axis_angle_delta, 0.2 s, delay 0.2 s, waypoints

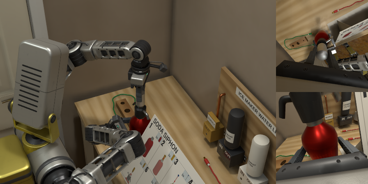R 477 128 127, 97 -9 -24, -9 -100 0, 103. L 478 128 307, 0 0 -100, -67 -74 0, 35. Base. Camera -150 -1076 1450, 35 69 -64, 89 -46 -1

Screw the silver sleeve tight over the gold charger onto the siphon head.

right position: 0.1 0.0 0.0; rotation: -0.08 0.10 0.99 0.4; gripper: 11.0
left position: 0.0 0.1 0.0; rotation: -0.10 -0.02 -1.00 0.4; gripper: 5.6
base: 0.0 0.0 0.0
